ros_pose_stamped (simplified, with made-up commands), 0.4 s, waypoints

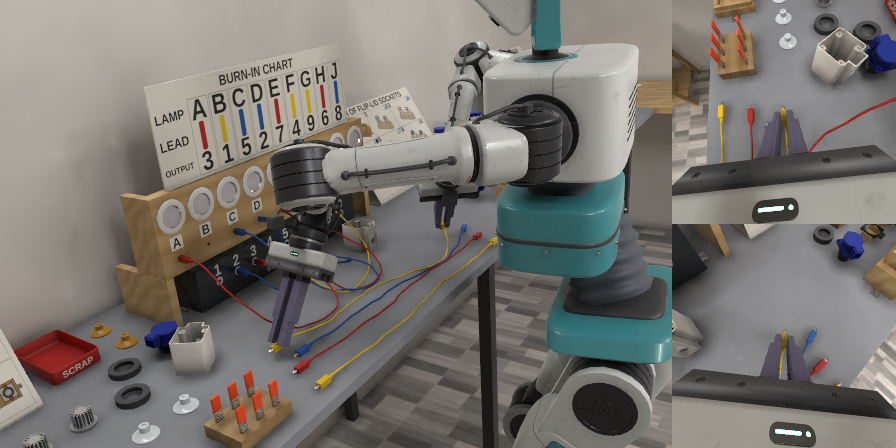R 364 -276 822, 29 -49 -82, -87 -48 -2, 11. L 471 307 812, 11 55 -83, 98 -18 1, 11. Base. Camera -138 1121 1393, 47 -81 -35, -88 -46 -11
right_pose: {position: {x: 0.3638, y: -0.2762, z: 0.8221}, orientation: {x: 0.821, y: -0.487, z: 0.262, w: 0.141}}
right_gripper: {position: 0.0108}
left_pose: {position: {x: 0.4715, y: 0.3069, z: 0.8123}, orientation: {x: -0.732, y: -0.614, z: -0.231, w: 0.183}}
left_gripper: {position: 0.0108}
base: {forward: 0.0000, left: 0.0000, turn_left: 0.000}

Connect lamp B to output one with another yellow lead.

right_pose: {position: {x: 0.4286, y: -0.2061, z: 0.9253}, orientation: {x: 0.859, y: -0.427, z: 0.283, w: 0.005}}
right_gripper: {position: 0.0000}
left_pose: {position: {x: 0.5019, y: 0.2908, z: 0.8631}, orientation: {x: -0.816, y: -0.512, z: -0.252, w: 0.094}}
left_gripper: {position: 0.0000}
